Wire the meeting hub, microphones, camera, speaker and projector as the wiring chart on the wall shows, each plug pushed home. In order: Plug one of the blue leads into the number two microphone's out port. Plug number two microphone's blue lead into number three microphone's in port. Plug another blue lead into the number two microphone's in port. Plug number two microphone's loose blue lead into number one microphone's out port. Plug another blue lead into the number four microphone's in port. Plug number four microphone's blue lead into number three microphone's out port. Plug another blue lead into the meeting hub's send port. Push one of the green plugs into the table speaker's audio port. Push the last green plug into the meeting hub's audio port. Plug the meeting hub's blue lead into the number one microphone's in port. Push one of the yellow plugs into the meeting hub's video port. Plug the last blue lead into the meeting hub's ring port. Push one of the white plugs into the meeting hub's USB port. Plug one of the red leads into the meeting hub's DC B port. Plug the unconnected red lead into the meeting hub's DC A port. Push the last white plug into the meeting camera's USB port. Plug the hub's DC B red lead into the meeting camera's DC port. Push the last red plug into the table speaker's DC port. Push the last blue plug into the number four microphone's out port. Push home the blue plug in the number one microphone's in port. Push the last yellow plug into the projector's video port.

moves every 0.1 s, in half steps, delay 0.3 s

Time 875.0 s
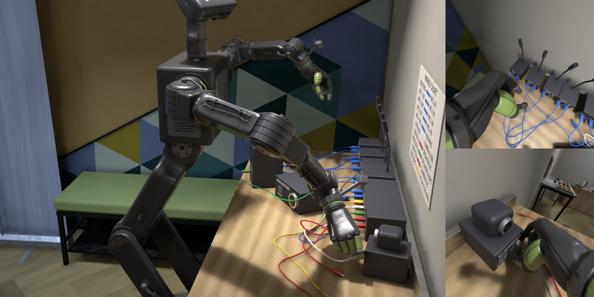C520 R592690549539590483494484401004t518533607i518560608m507545563r490543555l478542550e530603545 L598628729518583448425477438013t515473624i515433625m507457574r490460566l479461560e510595785

hold
hold
hold
hold
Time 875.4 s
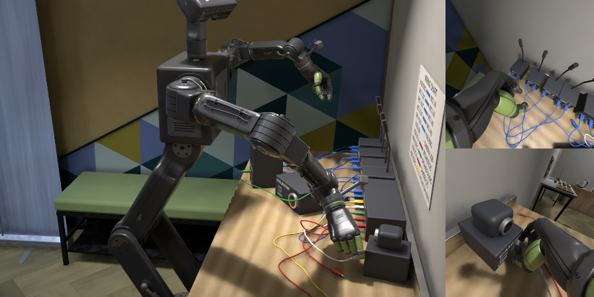C520 R593689549539590483494484401004t518533607i518560608m507545563r490543555l478542550e530603545 L598628729518583448425477437013t515473624i515433625m507457574r490460566l479461560e510595785

R495496503
R483496504
R478496494500504500500
R478498486500510500500t502526482i506473479
R487498481500510500500t502522486i506476483m500501498r499501499l500500499
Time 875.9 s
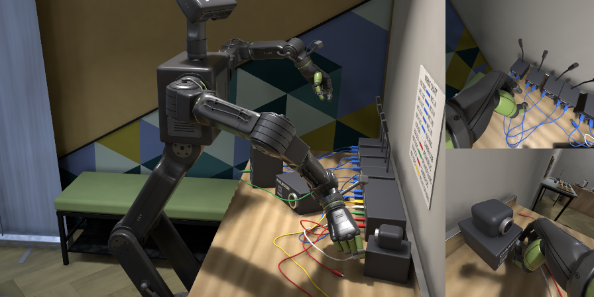C520 R593689549540590483494484401004t519533607i518560609m507545563r490543555l478542550e530603545 L598628729518583448425477437013t515473624i515433625m507457574r490460566l479461560e510595785

R497498482500506500500t501518489i504479487r499501498
R503498484t501514492i504483490r500501499
R505498485l501500500
R505498485m500500501r500500501l501500501
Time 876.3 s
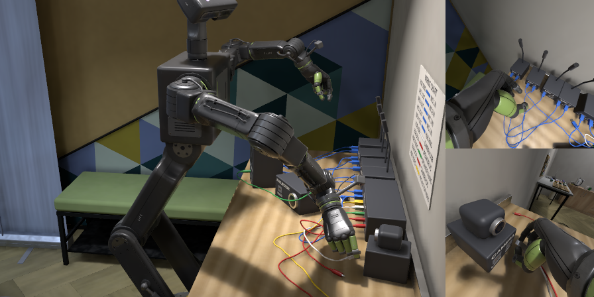C520 R589689547539590481489484402004t519533607i518560609m507545562r490543555l478542550e529602544 L598628729518583448425477437013t515473624i515433625m507457574r490460566l479461560e510595785

R505498485
R503498484500498500500
R503498484
R506498487t501519489i504482488m500499501
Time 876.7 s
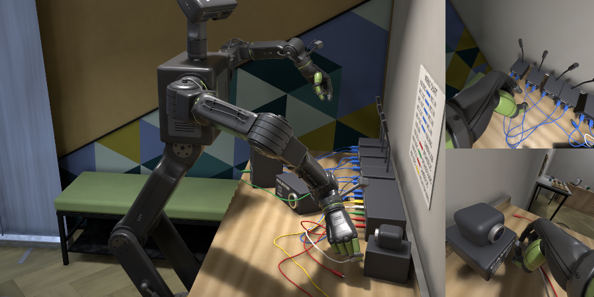C520 R590689544538590481488484402005t519532608i518559609m507546561r490544554l478542550e528602543 L598628729518583448425477437013t515473624i515433625m507457574r490460566l479461560e510595785

R508498491t501522486i505480485
R507498495t502525484i506477483
Rt502527481i506475480
Rt503529478i507473477
